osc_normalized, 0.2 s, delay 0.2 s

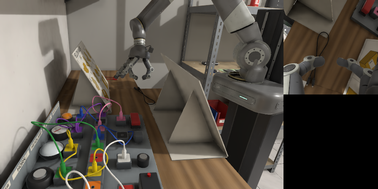R 399 -335 972, 8 35 -93, 98 14 14, 29, tips 0 -27 158, 30 124 157, 0 25 161, -30 125 157. Base. Camera 813 504 1267, -42 -82 -38, -90 43 6

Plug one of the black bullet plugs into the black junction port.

[-0.010, 0.076, -0.077, 0.030, 0.015, -0.033, 0.74, 0.000, 0.022, -0.009, 0.000, -0.009, 0.006, 0.000, -0.019, -0.009, 0.000, -0.009, 0.006, 0.000, 0.000, 0.000]
